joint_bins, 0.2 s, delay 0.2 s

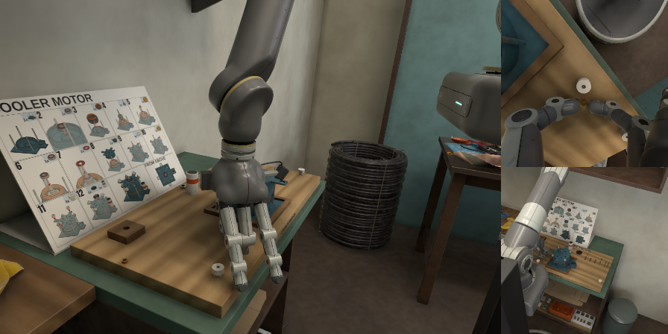R joints 8 56 27 117 -74 28 -64, 486 130 30, 0 0 -100, -64 76 0, 13, tips 0 -19 158, 30 125 157, 0 16 160, -30 125 157. Torso joints 885. Camera 305 635 379, 28 -90 -34, -95 -32 6

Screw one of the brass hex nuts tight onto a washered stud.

129 128 128 128 128 128 127 1 128 129 128 128 128 128 128 126 128 128 128 128 128
